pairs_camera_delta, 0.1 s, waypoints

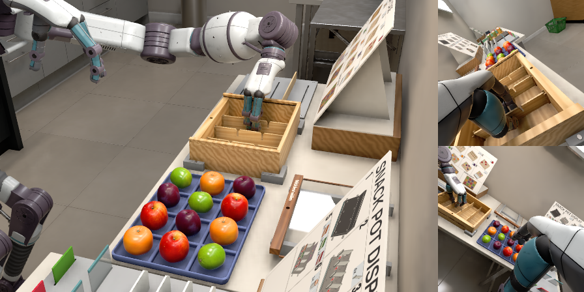R -302 -156 989, 1 86 50, 95 15 -27, 119, tips 21 -14 152, 30 130 154, 6 130 155. L 97 -65 1344, -2 90 44, 31 -42 86, 9, tips 21 -44 153, 33 -73 155, 10 -74 154. Base. Camera 1459, -1 -86 -50

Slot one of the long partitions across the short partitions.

R: position x=+0 y=+0 z=+0 | L: position x=+0 y=+0 z=+0 rotation rx=+0.6 ry=-0.5 rz=-0.1 grip=+6 thumb thumb_x=+0 thumb_y=+3 thumb_z=+0 index index_x=+0 index_y=-3 index_z=+0 middle middle_x=-1 middle_y=-3 middle_z=+0 | base forward=+1 left=+0 turn_left=+0.0
